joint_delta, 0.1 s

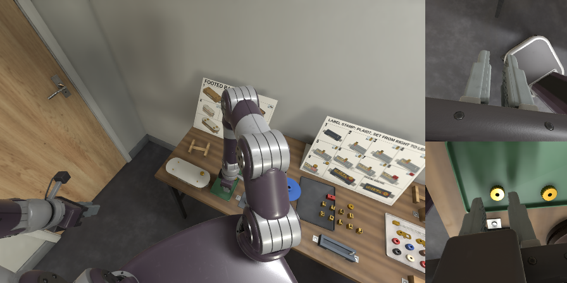R joints 11 46 33 110 -1 -9 -54, 323 -239 51, -1 0 -100, 70 -71 -1, 29. L joints 30 -3 27 131 56 27 57, 331 245 294, 30 -26 -92, -67 -74 -1, 18. Torso joints 859. Base. Head -23 53. Camera 10 -29 887, 56 -23 -80, -39 -92 0

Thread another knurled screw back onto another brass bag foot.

R501524505481502491498500 L499501500499500500501500 B500500500
